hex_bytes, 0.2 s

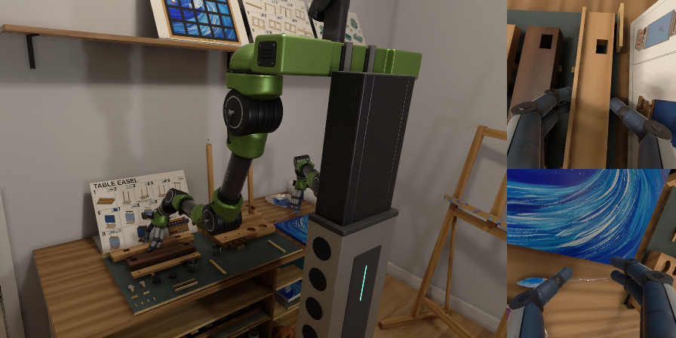R 265 693 1640, -17 93 -33, -43 -37 -82, 54, tips 0 -36 146, 12 35 147, -12 35 147. L -387 735 1250, -32 89 -32, -61 7 79, 50, tips 0 34 146, 12 -34 147, -12 -33 147. Base. Camera 773, 2 29 96, 100 -6 0

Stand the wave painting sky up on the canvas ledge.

80080080080080080090C800800800800800800800800800800800800800800800C188006B27808009357AF80090C7B2800800800
